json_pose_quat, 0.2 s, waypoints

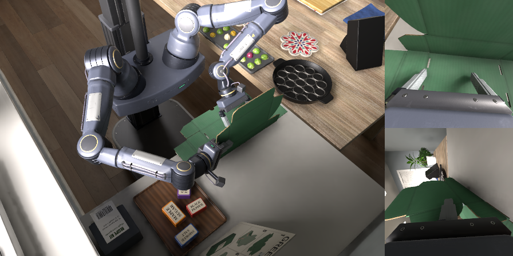R 565 -21 107, -12 95 -29, 4 -29 -96, 0. L 481 131 18, 69 0 -73, 0 -100 0, 109. Base. Camera 957 -467 1034, -46 34 -82, 61 79 -1
{"right": {"position": [0.565, -0.021, 0.107], "rotation": [0.595, -0.801, -0.055, 0.037], "gripper": 0.000}, "left": {"position": [0.481, 0.131, 0.018], "rotation": [0.001, -0.929, 0.002, -0.369], "gripper": 0.109}, "base": [0.000, 0.000, 0.000]}

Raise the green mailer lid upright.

{"right": {"position": [0.542, -0.021, 0.128], "rotation": [0.595, -0.801, -0.054, 0.040]}, "left": {"position": [0.482, 0.132, 0.008], "rotation": [0.007, -0.933, 0.004, -0.360], "gripper": 0.110}}
